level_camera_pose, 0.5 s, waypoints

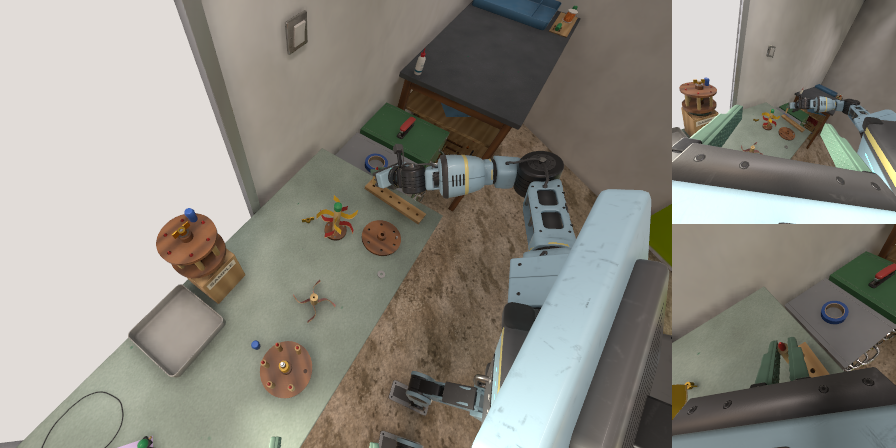R 184 817 704, -37 64 68, 87 -1 48, 13. L 9 460 -49, 6 11 99, 99 -10 -5, 110. Base. Camera 1757, 4 86 51, 100 -5 0
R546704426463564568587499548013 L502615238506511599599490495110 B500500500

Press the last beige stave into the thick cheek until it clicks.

R533684390446564555571498571000
